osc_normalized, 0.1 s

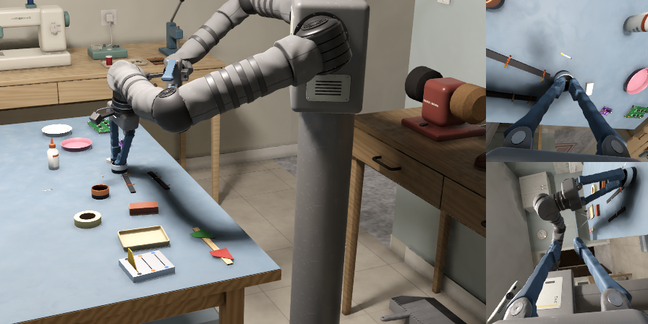R 450 -153 209, 1 100 1, 0 1 -100, 30. L 571 2 39, 16 -19 -97, 63 -73 25, 8. Camera 171 1908 765, 3 -93 -36, -100 -3 2

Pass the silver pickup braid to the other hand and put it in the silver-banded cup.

[0.000, 0.000, 0.000, 0.000, 0.000, 0.000, 0.52, -0.001, 0.003, 0.030, 0.000, -0.004, 0.000, 0.85]
